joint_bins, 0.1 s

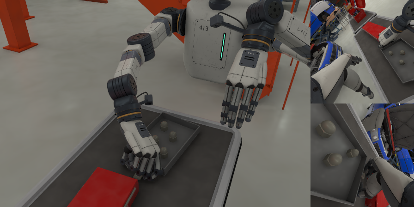R joints 85 1 -78 25 -81 51 109, 669 2 849, 44 -10 -89, 21 98 -1, 22, tips 17 21 106, 17 72 107, 6 44 74, -10 41 66, -22 39 60. L joints 92 45 -59 100 67 -98 47, 502 174 1006, 0 0 -100, -100 0 0, 96, tips 15 12 123, 21 -106 124, 4 -106 125, -13 -107 122, -28 -104 102. Torso joints 448. Camera 1045 243 1360, -74 -37 -56, -45 89 0

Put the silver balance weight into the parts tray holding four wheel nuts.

128 128 128 128 128 128 128 41 128 128 128 128 128 128 128 128 128 128 128 128 128 128 128 128 128 128 128 128 128 128 255 128 128 128 128 128 128 128 128 128 128 128 128 128 128 128 128
